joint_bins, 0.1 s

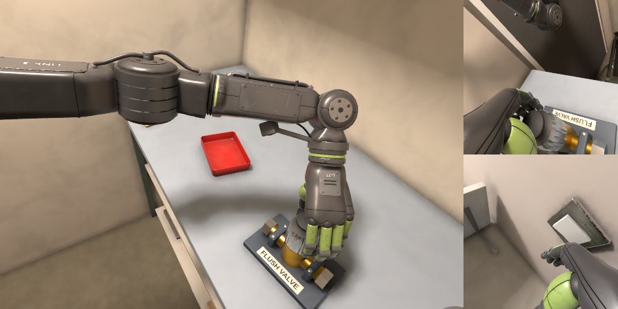R joints 29 7 -4 123 -13 -59 90, 590 -227 1211, 90 42 -7, 43 -87 25, 96, tips 15 -12 123, 21 106 124, 4 106 125, -13 107 122, -28 104 102. L joints 80 -2 -81 27 115 -86 -93, 555 -24 929, 0 -1 -100, 49 87 -1, 67, tips 15 -6 125, 21 -88 125, 4 -88 125, -13 -89 122, -28 -89 109. Torso joints 446. Camera 290 -188 1359, 37 64 -67, 89 -46 6

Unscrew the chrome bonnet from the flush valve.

128 128 128 128 128 128 128 255 128 128 128 128 128 128 128 128 128 128 128 128 128 128 128 128 129 128 129 128 129 130 146 128 120 128 128 137 128 128 137 128 128 136 128 128 136 128 128
